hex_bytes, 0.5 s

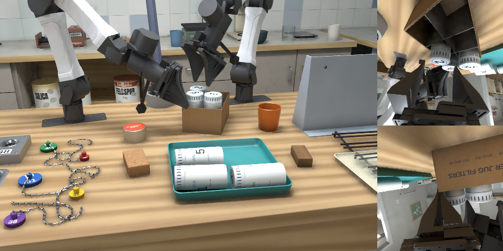R -16 342 996, 87 45 -21, 24 1 97, 2. L 39 291 1080, -49 81 -32, 53 -1 -85, 66. Camera 426, 0 38 93, 100 1 0

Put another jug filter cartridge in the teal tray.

8007FF800800800800FFF8677F093C8097E88001D3
